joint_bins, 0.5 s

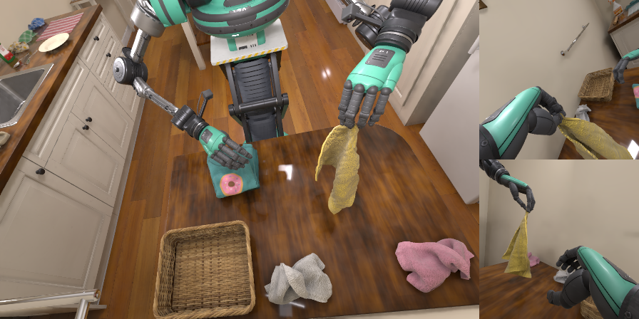R joints 12 51 -39 115 57 -9 17, 453 -59 999, 26 69 -68, 79 24 56, 52, tips 15 14 124, 21 80 125, 4 81 125, -13 82 122, -28 83 109. L joints 34 36 -8 109 66 -76 -18, 529 185 1162, 28 -22 -94, -66 67 -35, 0, tips 13 -51 120, 21 -54 126, 4 -56 126, -13 -49 122, -28 -50 110. Torso joints 371. Base. Camera 853 16 1556, -56 -13 -82, 7 98 -20

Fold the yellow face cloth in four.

123 125 127 119 150 138 145 135 128 128 128 128 128 128 128 127 128 128 127 128 128 127 128 148 126 121 99 173 100 74 0 128 128 128 128 128 128 128 128 128 128 128 128 128 128 128 128 128 128 128
